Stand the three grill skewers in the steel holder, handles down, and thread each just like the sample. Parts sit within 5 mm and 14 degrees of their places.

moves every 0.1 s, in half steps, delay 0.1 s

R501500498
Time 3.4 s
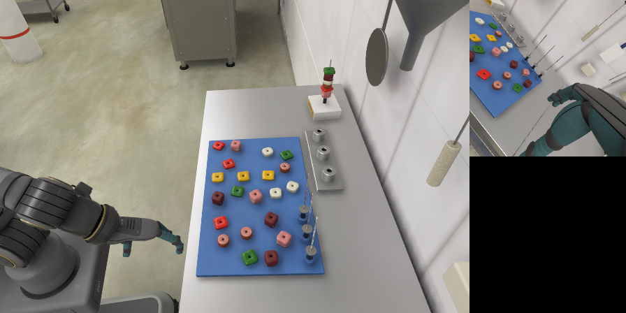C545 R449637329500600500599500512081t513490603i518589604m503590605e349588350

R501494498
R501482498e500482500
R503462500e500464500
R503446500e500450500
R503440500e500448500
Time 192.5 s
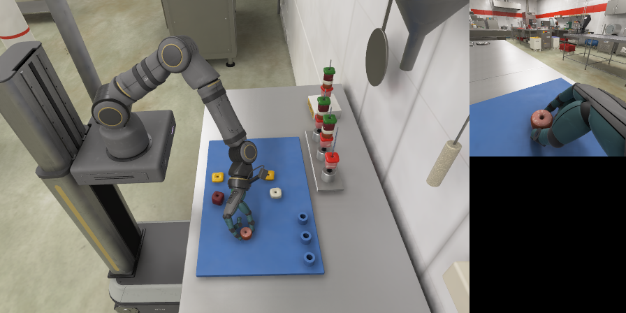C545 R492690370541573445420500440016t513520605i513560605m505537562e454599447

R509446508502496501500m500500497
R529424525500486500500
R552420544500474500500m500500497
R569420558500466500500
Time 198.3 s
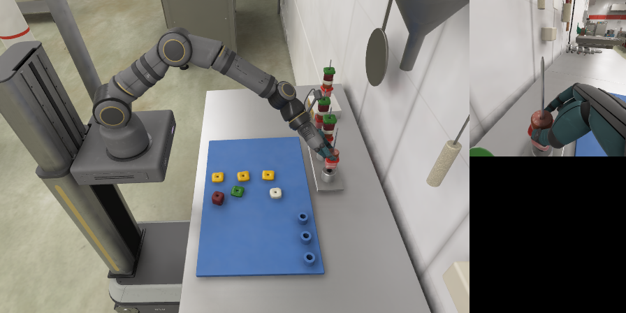C545 R555665416568573499499500400017t512520605i513560605m505538553e453597453

Rt500497500i500503500
Rt501493500i500506500m500499503
R493498499t501494500i500504500m500499506
R469496500m500498506
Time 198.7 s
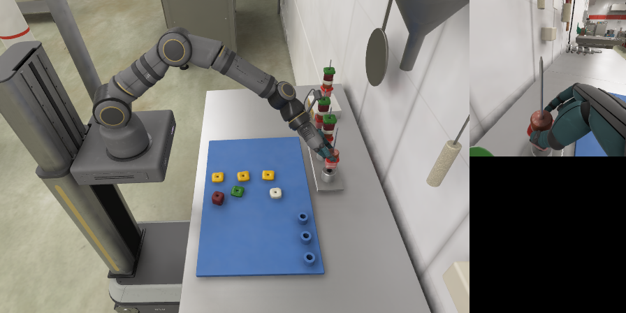C545 R555665416568573499499500400023t512515605i513565605m505537554e453597453

R441490505m500500505
R413486523500498500500m500500504
R397482541e427438543
R385484552499496502500
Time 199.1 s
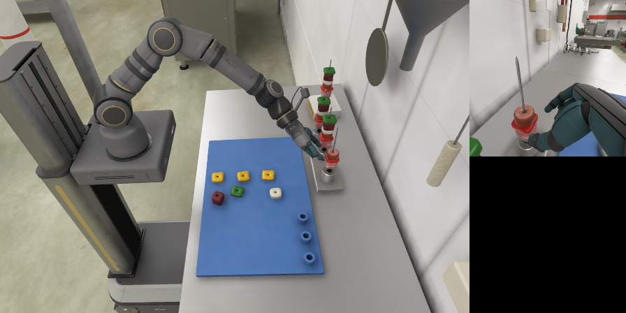C545 R544664418568573500499500400026t513512605i513566605m505536561e447591456

R380490553
R375506530500496500500
R377522500500494500500
R390542462500494500500m500500501
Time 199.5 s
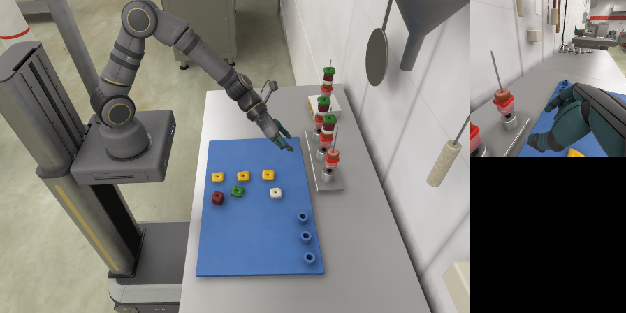C545 R523663426569573501502500400026t513512605i513566605m505536562e432580462

R409556431
R431566405500496503500
R449568396502496501500
R462562405502496501500
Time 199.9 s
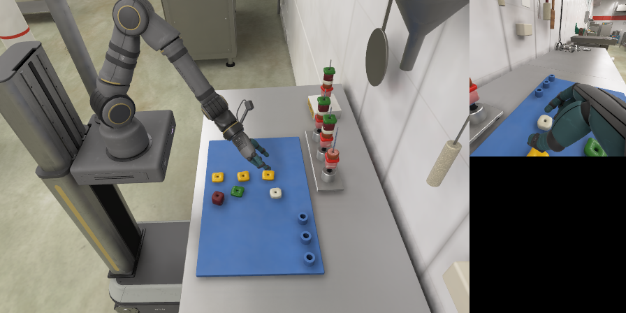C545 R508672414568573503505499400026t513512605i513566605m505536563e429577459

R475550424
R486530454
R495512478500498500500
R500502494
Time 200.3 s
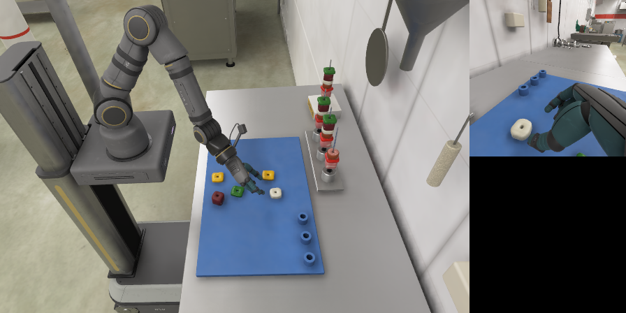C545 R503680402568573504506500400026t513512605i513566605m505536563e437581452

hold
hold
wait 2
R520510501
R538522501
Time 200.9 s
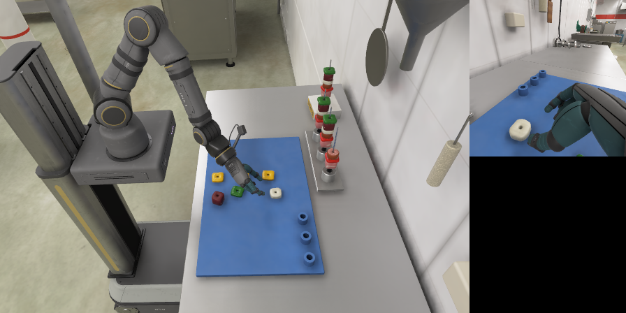C545 R503680401568573504507500400026t513512605i513566605m505536563e437581451

R550534503500502500500
R548540502
R537540503
R526536501
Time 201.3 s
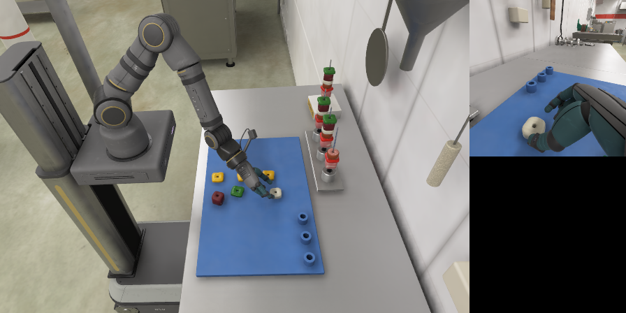C545 R512686402568573504506500400026t513512605i513566605m505536563e444587453

R513524500
hold
hold
R498500499
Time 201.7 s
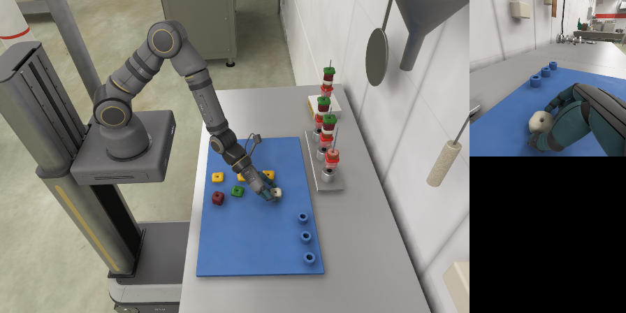C545 R514690402568573504506500400026t513512605i513566605m505536563e448591453

hold
Rt500503500i500497500
Rt500505500i500495500
hold
Rt500505500i500496500
Rt499505500i500496500
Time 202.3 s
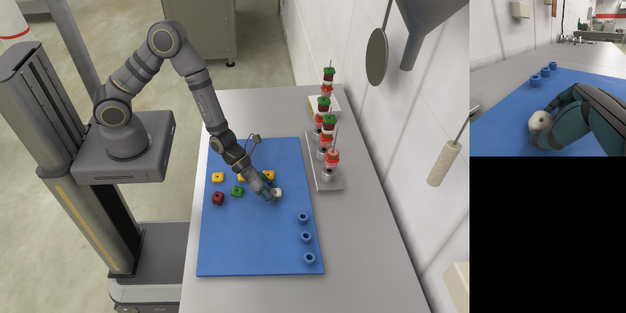C545 R514690402568573504506500400021t513516605i513562605m505536563e448591453

Rt499500500i500498500
Rt500503499i501497499m500500499
Rt500508498i501493498m500500497
R501496498
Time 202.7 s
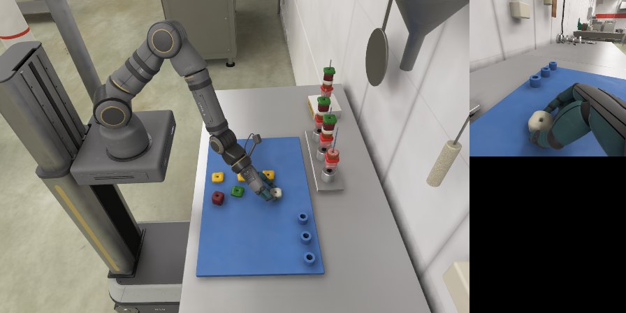C545 R514690402568573504506500400019t513517605i513560605m505536562e448591453

R501472498i500493499m500500497
R501442498500502500500t500505500i500495500m500500497
R505420497494506498500t500503500i500497500
R509416492487510494500t501503500m500500498
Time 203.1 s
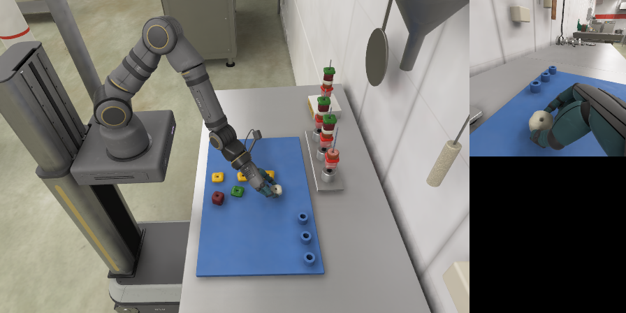C545 R514684402568573503505499400018t513518604i513560605m505536558e445589454

R517434489478518489500
R524454484472522487500e509534573
R533464486468526486500t501505499i501495499m500501499e524556577
R542462488468526486500
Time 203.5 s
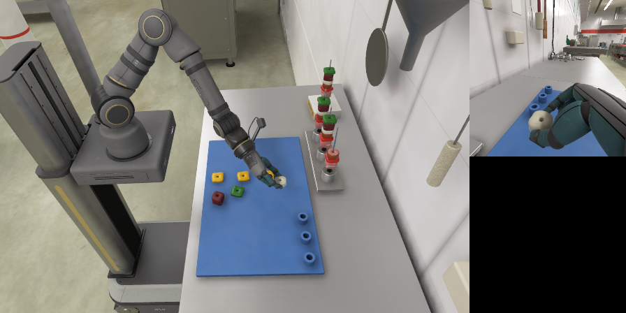C545 R517673399572568487495486401018t513518605i513560605m505536557e442587462

R551448499472526487500t500506499i501494499m500501498
R562432508478522489500i500495499
R568416521491512495500t500503499i500497499
R569406532506502502500i500497500m500500501
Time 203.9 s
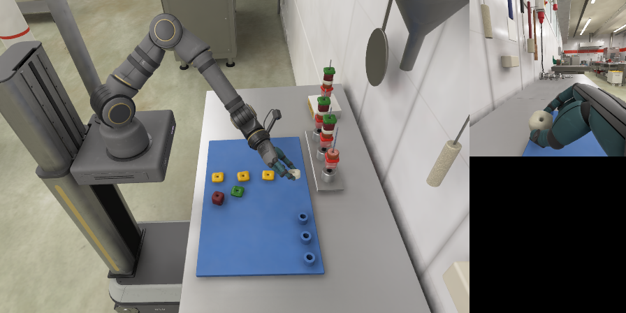C545 R527663399573559466479472406018t513518605i513560605m505537555e445595471

R568400544519490508500t500504499i500496499
R562400550528484510500t501505499i501495499
R558404552534478513500t501506499i501494499
R552412550534476513500t500507499i501494499m500500499
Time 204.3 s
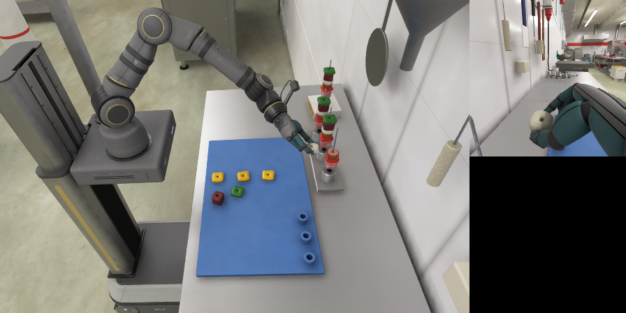C545 R538646407572565476485482403018t513518604i513560605m505537556e441587463

R542426543529478512500i501493499m500500498
R531444534523482509500t500507499
R517466520515488507500t501507499i501492499m500500498
R509484508507494504500t501505499i500495499
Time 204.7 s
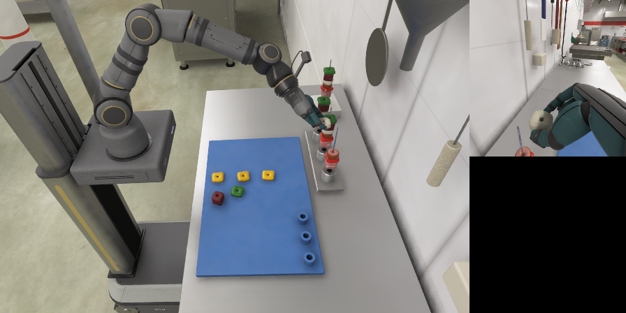C545 R545634415569572497497498400018t513518604i513560605m505537554e437581453

Rt501503500i500497500m500500501
hold
Rm500499503
hold
hold
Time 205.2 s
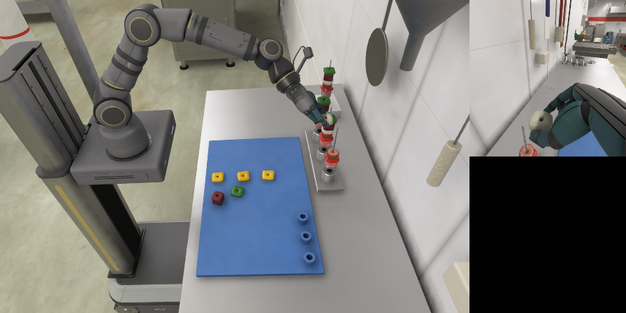C545 R546633416568573499499500400018t513518605i513560606m505537556e437581452

R498502499
hold
hold
hold
R520502498
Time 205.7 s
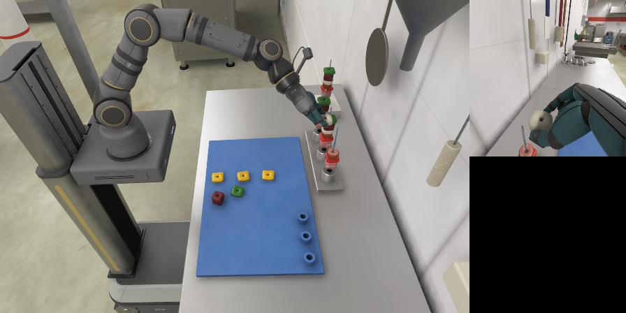C545 R545634416568573499499500400018t513518605i513560606m505536557e437581452

R539504497
R552510497
R551514496
R534518497t500504499i501495499
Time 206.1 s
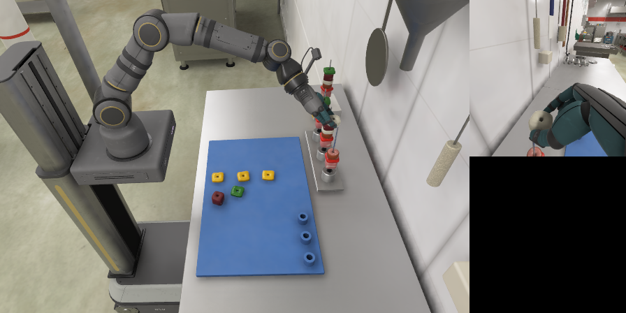C545 R552635416568573499499500400018t513518605i513560606m505536557e441584451

R515520497i501496499
R503524500
R500532500
R500556500
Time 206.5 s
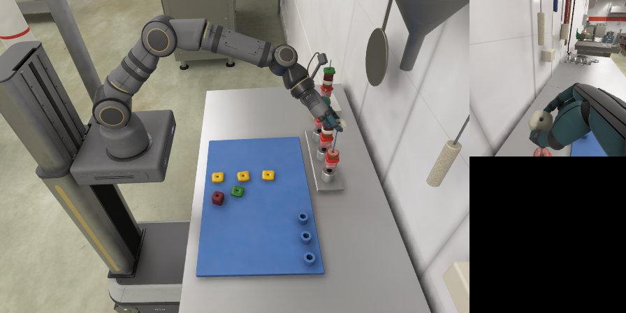C545 R555638416568573499499500400018t513518604i513560605m505536557e445588451

R500582497e520526520
R498600499e526534525
R498600499e526538525
R498576499
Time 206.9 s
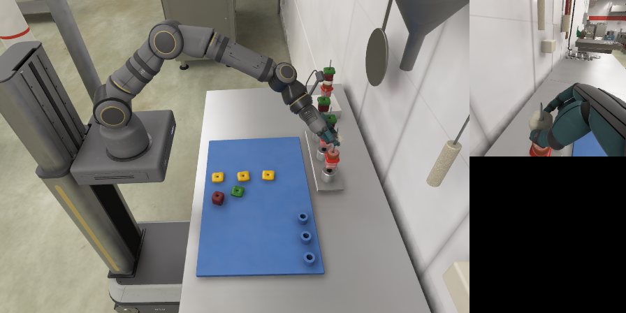C545 R555653416568573499499500400018t513518604i513560605m505536557e448592454

R498548499
R500522497
hold
hold
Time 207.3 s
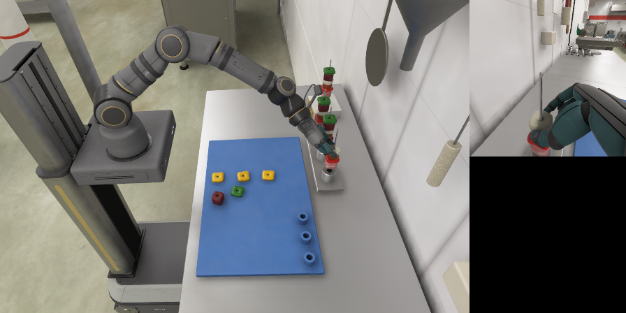C545 R555661416568573499499500400018t513518604i513560605m505536557e451596456

hold
R500500500t500502500i500497500
Rt500501500i500499500
Rt500499500i500501500
Rt500499500
Rt500498500i500502500
Rt500497500i500503500
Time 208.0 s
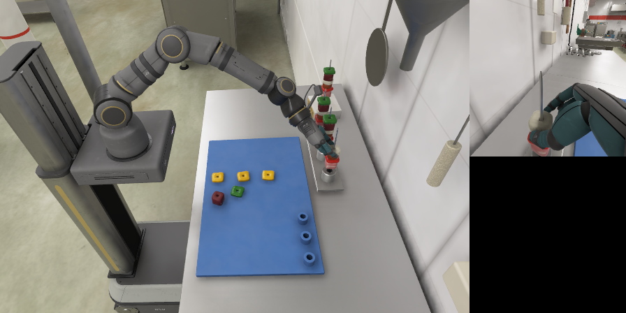C545 R555661416568573499499500400020t513516604i513562605m505536557e451596456

R498500499
R493500499m500500502
R470494498i500501500m500500504
R449484496500498500500i500501500m500500504
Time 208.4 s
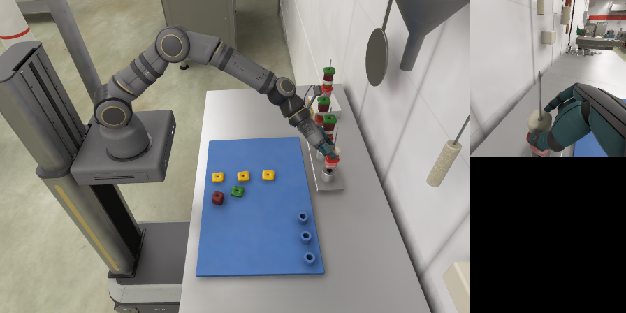C545 R554661416568573499499500400024t513514604i513564605m505536558e451596456

R434460479500490500500m500500504
R433438462500480500500
R433424443502468501500
R432424435502462501500
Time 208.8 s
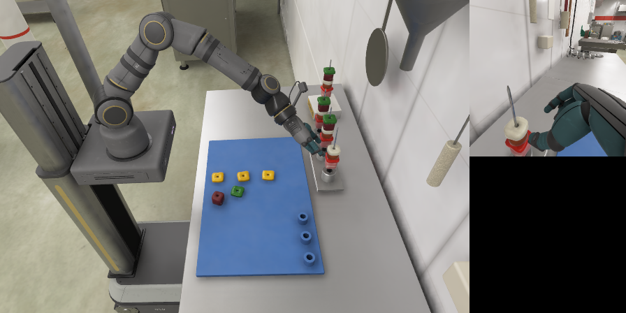C545 R544654412568573504506500400024t513514604i513565605m505536562e443587456

R428440434502456501500
R423460440500456500500
R424482451500458500500
R427496462498464499500e432476432
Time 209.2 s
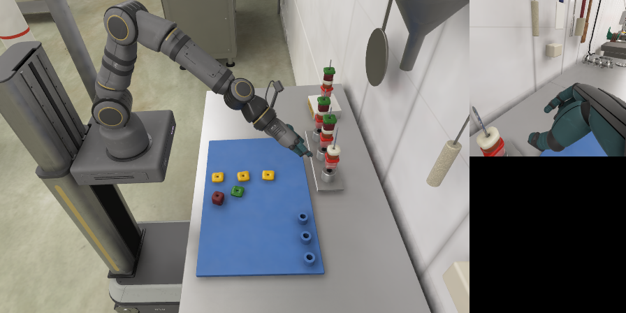C545 R531644401564573522531500405024t513514604i513565605m505536562e429575444

R429506469500466500500e440484444
R416522469500464500500e451488462
R401538469502458501500
R392554469502456501500
